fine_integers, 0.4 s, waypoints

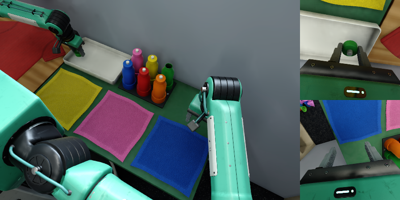R 419 -474 211, 1 2 -100, 0 100 2, 77. L 499 195 76, 21 2 -98, -11 99 0, 39. Base. Camera 76 -476 841, 44 26 -86, 56 -83 4
41875,-47442,21133,-65,31360,258,7750,49943,19472,7646,-1543,29274,203,3950,0,0,0

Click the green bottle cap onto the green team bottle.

41901,-47496,21101,-66,31361,262,7750,49749,8424,18166,-1538,29280,214,2951,-10,3,1
